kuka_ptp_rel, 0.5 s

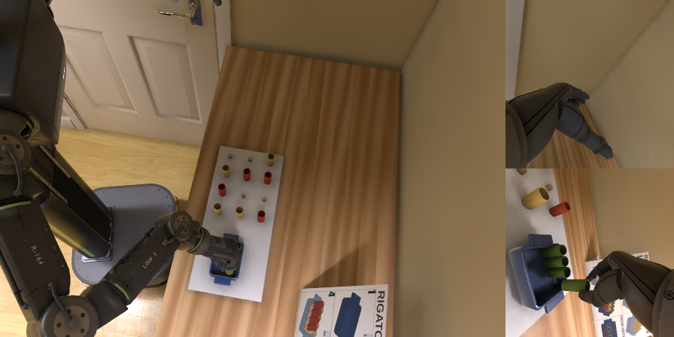R joints 42 67 -81 116 4 -67 57, 457 -347 113, 10 -50 -86, 99 16 2, 8, tips 13 26 104, 13 54 105, 6 38 53, -9 36 47, -18 35 43. L joints 138 50 -120 138 -133 75 6, 506 136 530, 74 -57 -34, -54 -82 19, 81, tips 13 10 103, 18 -89 104, 3 -89 105, -11 -90 102, -24 -88 86. Torso joints 925. Camera 476 -567 1165, 6 42 -91, 100 -9 2

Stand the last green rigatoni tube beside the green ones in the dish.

R: PTP_REL {A1 -2.22, A2 -3.69, A3 -0.26, A4 -7.19, A5 -2.93, A6 3.68, A7 1.74}
R: GRIP(0.0)
R: SET_thumb({thumb_x 0.1, thumb_y -2.0, thumb_z 0.8})
R: SET_index({index_x -0.1, index_y 2.6, index_z 0.6})
R: SET_middle({middle_x 0.0, middle_y -0.1, middle_z 2.1})
R: SET_ring({ring_x 0.3, ring_y 0.6, ring_z 1.6})
R: SET_little({little_x 0.5, little_y -1.0, little_z 1.6})
